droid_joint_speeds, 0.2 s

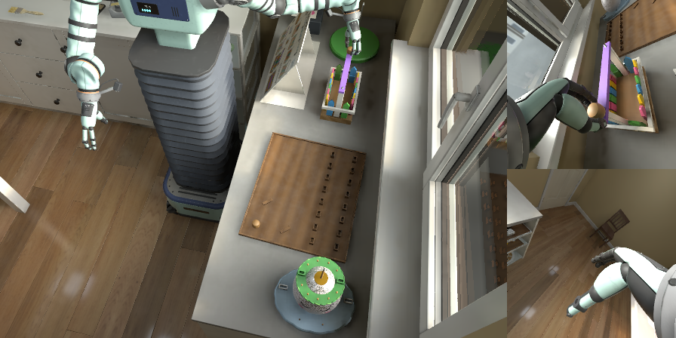R joints 33 14 -25 115 57 -133 87, 454 -100 366, 0 0 -100, 100 0 0, 81, tips 13 -10 103, 18 89 104, 3 90 105. L joints -41 13 96 71 104 -101 -44, -233 621 208, 0 -1 -100, -82 -57 1, 33, tips 13 -16 105, 18 -63 106, 3 -62 105. Torso joints 439. Base. Camera 1093 557 1405, -50 -14 -85, -22 98 -3

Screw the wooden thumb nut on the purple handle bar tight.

[0.00, -0.01, 0.00, 0.00, 0.00, -0.01, 0.00, 0.00, 0.000, 0.000, 0.000, 0.000, 0.000, 0.000, 0.000, 0.000, 0.000, 0.25, -0.57, 0.12, 0.97, -1.21, 1.05, 1.49, 0.54, 0.000, 0.000, 0.000, 0.000, 0.000, 0.000, 0.000, 0.000, 0.000, -0.001, 0.000, 0.000, 0.00]
